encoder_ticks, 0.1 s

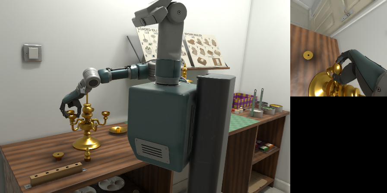R joints 108 48 -108 104 68 -57 32, 609 -149 193, 12 -23 -97, 88 47 -1, 37, tips 15 21 124, 24 72 125, 6 74 125, -10 43 56, -22 42 51. Torso joints 679. Base. Camera -235 632 534, 48 -85 -21, -86 -50 5
3273,2595,815,3229,2822,1404,2411,37,15,21,124,24,72,125,6,74,125,-10,43,56,-22,42,51,679,0,0,2048

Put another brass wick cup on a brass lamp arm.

3267,2593,814,3225,2817,1408,2412,23,17,41,119,23,61,123,6,62,122,-10,43,56,-21,41,51,679,0,0,2048
